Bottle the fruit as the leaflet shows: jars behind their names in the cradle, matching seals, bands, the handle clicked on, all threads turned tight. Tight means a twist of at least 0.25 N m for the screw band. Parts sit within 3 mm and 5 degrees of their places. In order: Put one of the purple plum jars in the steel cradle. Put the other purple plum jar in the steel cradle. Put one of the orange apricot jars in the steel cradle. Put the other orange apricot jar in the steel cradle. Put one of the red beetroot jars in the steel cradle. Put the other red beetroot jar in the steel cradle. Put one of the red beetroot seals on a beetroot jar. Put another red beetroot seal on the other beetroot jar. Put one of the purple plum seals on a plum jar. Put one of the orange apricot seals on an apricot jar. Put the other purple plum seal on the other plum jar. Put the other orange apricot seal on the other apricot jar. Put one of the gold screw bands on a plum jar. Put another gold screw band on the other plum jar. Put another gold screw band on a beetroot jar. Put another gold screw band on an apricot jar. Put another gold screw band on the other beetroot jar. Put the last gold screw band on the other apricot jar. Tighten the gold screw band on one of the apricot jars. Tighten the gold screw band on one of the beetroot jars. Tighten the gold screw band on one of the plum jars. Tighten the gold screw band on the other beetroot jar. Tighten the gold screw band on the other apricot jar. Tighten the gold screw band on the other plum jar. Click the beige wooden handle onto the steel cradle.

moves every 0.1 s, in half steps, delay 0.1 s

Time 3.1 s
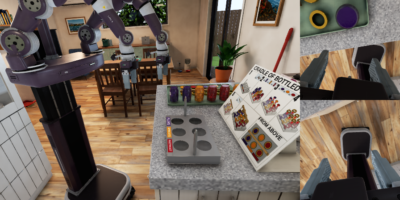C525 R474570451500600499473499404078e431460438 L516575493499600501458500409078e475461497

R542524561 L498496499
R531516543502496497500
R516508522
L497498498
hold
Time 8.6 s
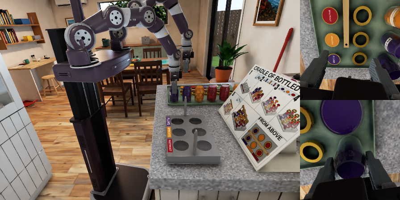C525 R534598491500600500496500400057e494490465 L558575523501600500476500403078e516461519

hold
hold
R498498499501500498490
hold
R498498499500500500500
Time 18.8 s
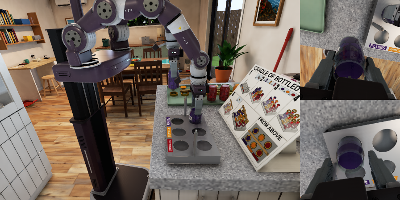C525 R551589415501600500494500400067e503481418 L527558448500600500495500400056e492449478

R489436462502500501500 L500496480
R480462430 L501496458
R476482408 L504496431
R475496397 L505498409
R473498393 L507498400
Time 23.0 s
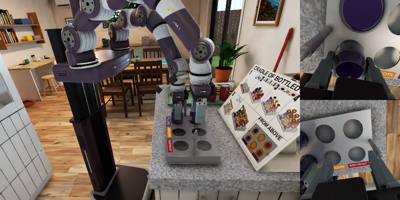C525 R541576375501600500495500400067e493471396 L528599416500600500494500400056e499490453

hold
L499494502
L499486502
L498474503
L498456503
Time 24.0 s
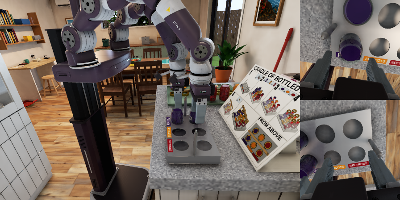C525 R541576375501600500495500400067e493471396 L528582418500600500492500400068e497476457

L549482581502504501500
L555494591502506501500
L557498595
L557498595501504498500
L555500593503506500500
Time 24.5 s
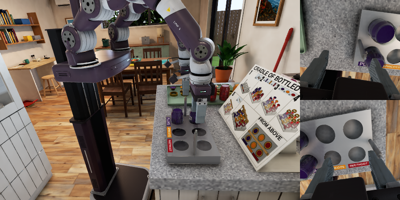C525 R541576375501600500495500400067e494471396 L541577438500600499487499401077e504469470

L557500595
L557498595501504498500
L556498596501504498500
L556498596501504498500
L557500595501504498500
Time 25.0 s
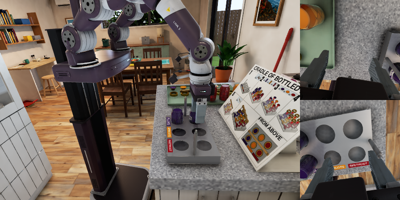C525 R541576375501600500495500400067e493471396 L557577463500600500483500401077e514469484

L556500592501506498500
L553504587
L540520567503504500500
L525536543503504500500
L512542521501504498500
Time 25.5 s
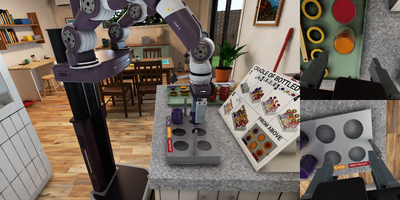C525 R541576375501600500495500400067e493471396 L572579486500600500478500402077e522474498

L501536506
L497520500
hold
hold
L496502502
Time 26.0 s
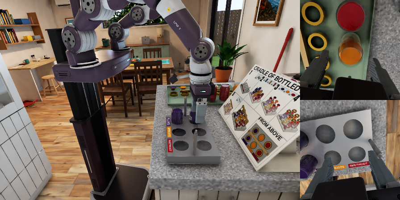C525 R541576375501600500495500400067e493471396 L574586488500600500477500403077e524480499

L494512501
L493524500
L493536500
L494544501
L497542500
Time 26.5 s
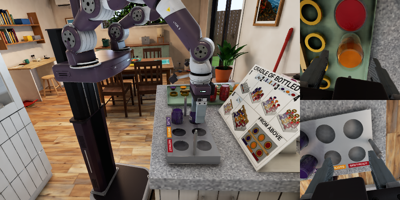C525 R541576375501600500495500400067e493471396 L572592488500600500477500403077e525484498

L497528500
L497514500500502500472
L497504500
L497500500498502499500
hold
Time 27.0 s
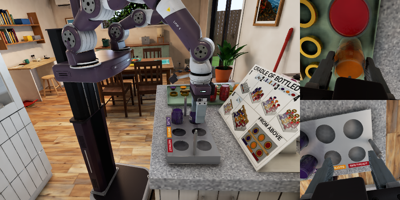C525 R541576375501600500495500400067e493471396 L573599488500600500476500403056e527489498

hold
R478498509 L499490502500500500491
R453498520 L497478500500498500500
R430498530 L497450500500490500500
R413498537 L496422502500480500500
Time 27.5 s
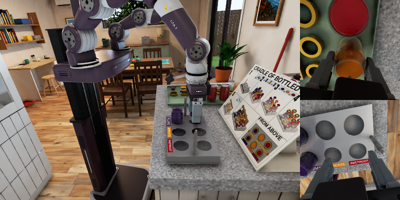C525 R537576377501600500495500400067e491468396 L573597488500600500476500403056e526488498

R403498540 L496398502500468500500
R403498540e476462512 L497390500500460500500e488460503
R405500541 L499386502500454500500
R411500539500500503500 L497392508498454499500
R427500531 L492416531498454499500
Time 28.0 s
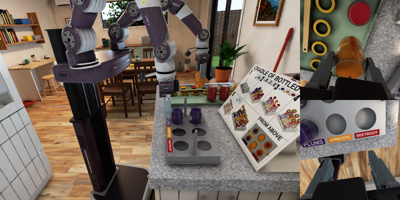C525 R512576388501600500495500400067e483456400 L572572488500600500507500400056e519471500

R445500524 L484444558500454500500
R469498515 L477472585500454500500
R488498506 L472488601500454500500
L470494607499454502500
L469496609502454501500
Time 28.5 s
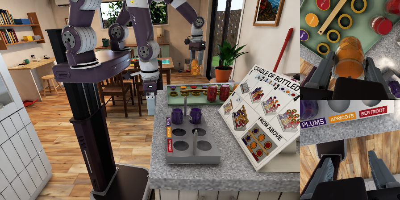C525 R500576393501600500495500400067e479453402 L568559505501600500549499413056e513459510

L467496608502454501500
L467496608500454500500
L468496606500454500500
L467496608502454501500
L469496609503454500500
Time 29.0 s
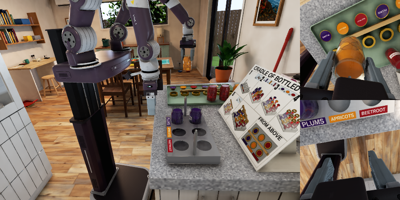C525 R500577393500600500495500400067e479453402 L560559535500600499582499442056e508456526

L470496605503454500500
L475496584500464500500
L480494560500474500500
L489494532503486500500
hold
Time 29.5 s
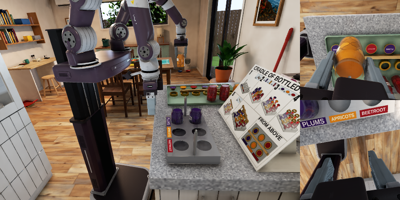C525 R500576394500600500495500400067e479453402 L553559560500600499597500475056e505457539

hold
hold
hold
hold
R497500498 L497496498
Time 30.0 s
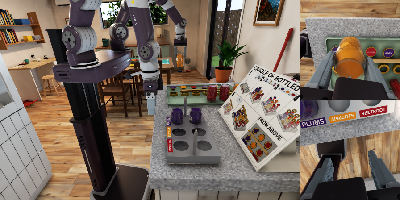C525 R500577393500600500495500400067e479453402 L553559561500600500597500477056e505457539

R495500496
hold
hold
L497494498
hold
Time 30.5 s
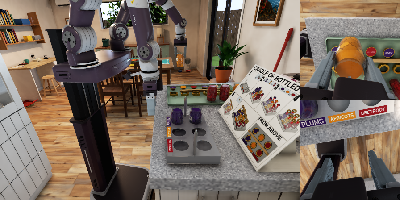C525 R500577393500600500495500400067e479453402 L553559561500600500597500477056e505457539

B499500497
B497501488
B494501475
B491502462
R495498496 B488502451
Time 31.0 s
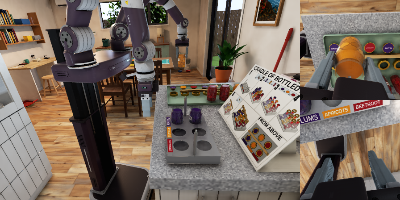C525 R494577390500600500490500401067e475453400 L556560555500600500596500471056e506456536

B486503442
B484503435
B482504429
B482504426
B482504426
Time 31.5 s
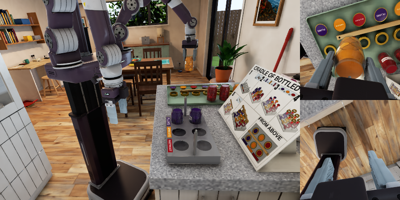C525 R464577380500600500466500406067e450453395 L564559525500600500586500449056e511456520

B483503429
B483503432
B485503441
B488503451
B491502461
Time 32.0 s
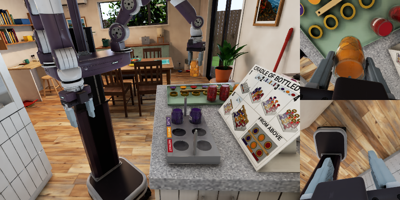C525 R432577378500600500444500417067e421453396 L565559493500600500571500429056e513456501

B493501473
B497500487
L497496500 B499501493
B499504488
B499508478
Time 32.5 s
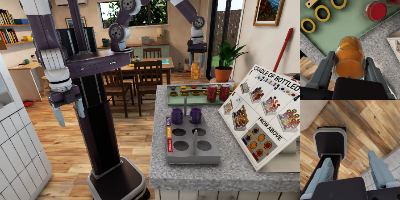C525 R423577379500600500437500422067e411453398 L564559483500600500565500424056e512457494

B499511467
B498515456
B497518446
B497520438
B497522432
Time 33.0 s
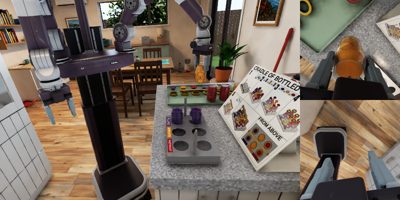C525 R411577384500600500426500433067e403453404 L567559464500600500552500415056e517456485

B497524427
B497525424
B497525424
B497525424
B497524426
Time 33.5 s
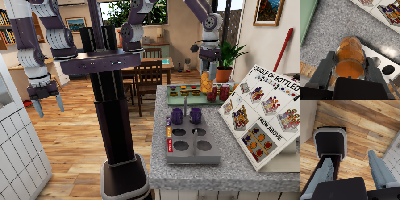C525 R392577397500600500410500457067e390453418 L564559430500600500526500403056e522457464

B498523431
B498521436
B497519443
B497516453
B498512462
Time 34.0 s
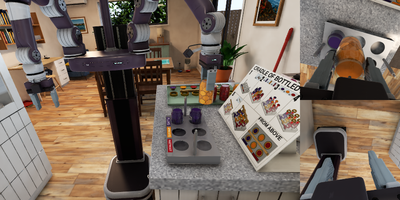C525 R380577410500600500402500478067e382453433 L555560404500600500503500400056e521457445

B499508473
R496500502 B499505485
hold
hold
hold
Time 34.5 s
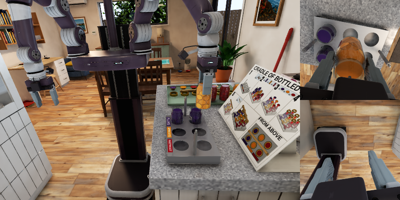C525 R376577417500600500401500487067e380453439 L550559394500600500494500400056e520456438

hold
hold
hold
L490504500
L484516498
L486538499
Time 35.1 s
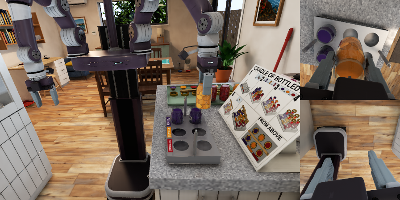C525 R376577417500600500401500487067e380453439 L549560395500600500495500400056e520457438

L492558501
L496568502
L499568502
L498556503
L498536503
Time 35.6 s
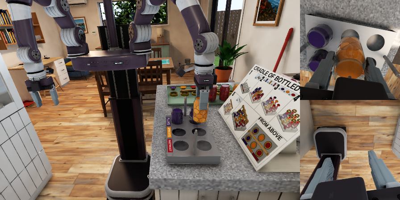C525 R376577417500600500401500487067e380453439 L548576394500600500495500400056e522466432

L498514503
hold
L498496503
hold
hold
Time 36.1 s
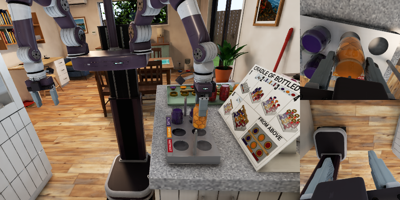C525 R376577417500600500401500487067e380453439 L548582394500600500495500400056e523470431

hold
L498504503
L498514503
L499524502
L499530502
L499532502
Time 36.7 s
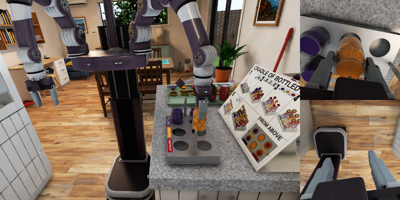C525 R376577417500600500401500487067e380453439 L547585394500600500495500400056e524473429

L499532502
L498534503
L498536503
L499524502
L498512503
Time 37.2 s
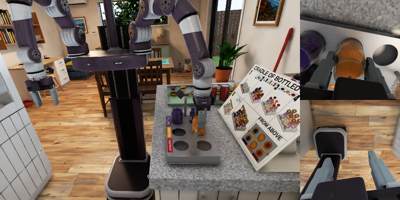C525 R376577417500600500401500487067e380453439 L548597394500600500495500400056e526482427

hold
hold
hold
hold
L499500502500502500510
hold
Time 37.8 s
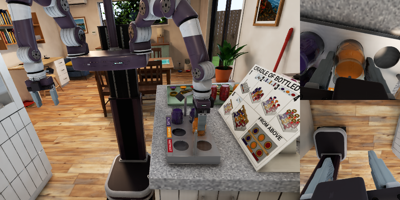C525 R376577417500600500401500487067e380453439 L548599394500600500495500400056e526483426

L499498502500502500500
L499494502
L499484502
L498472503
L498456503
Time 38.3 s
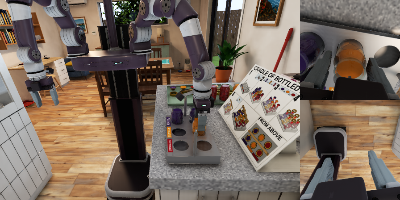C525 R376577417500600500401500487067e380453439 L548597394500600500493500400066e526482426

L500440503500502500500
L502424507500504500500
L508420513500508500511
L527440535500510500500
L549466559502510501500
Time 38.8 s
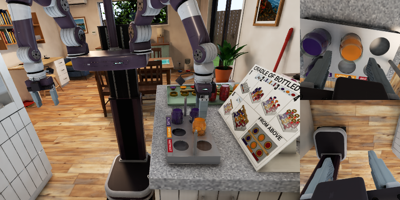C525 R376577417500600500401500487067e380453439 L548581395501600500490500401077e524469432

L564484575502512501500
L572494581500512500500
L574500585501510498500
L573500586501512498500
L573498586503512500500
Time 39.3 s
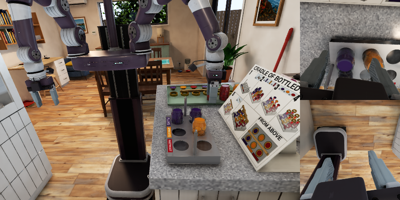C525 R376577417500600500401500487067e380453439 L566576414500600499479499402077e533465444

L573498586503512500500
L573498586501512498500
L573498586501510498500
L573498586501510498500
L573498586501512498500
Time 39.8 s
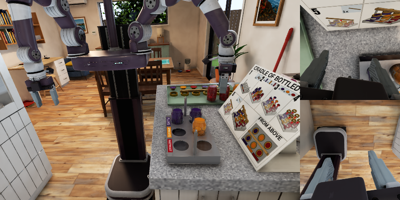C525 R376577417500600500401500487067e380453439 L586576437499600500468500405077e545467457

L573498586501512498500
L573500586501512498500
L573500586501512498500
L571498585501510498500
L573498586501510498500
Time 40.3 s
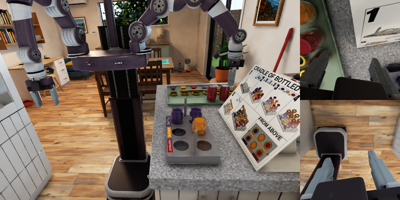C525 R376577417500600500401500487067e380453439 L606576459499600500457499410077e555474471

L574498585502512497500
L578500580502512491500
L578504573500512487500
L561520555500510487500
L541536535503510490500
